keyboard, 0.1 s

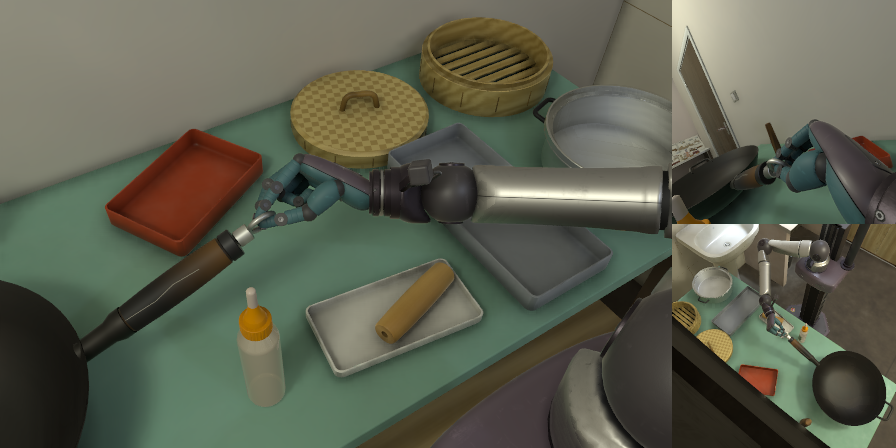R -86 572 534, -80 34 -49, -59 -40 70, 0, tips 15 40 123, 24 47 124, 5 46 124, -10 43 56, -22 42 51. Base. Camera 1620, 0 74 67, 100 -1 0

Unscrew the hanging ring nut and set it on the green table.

> r1 thumb -1 -6 2 index 1 3 1 middle 0 3 1
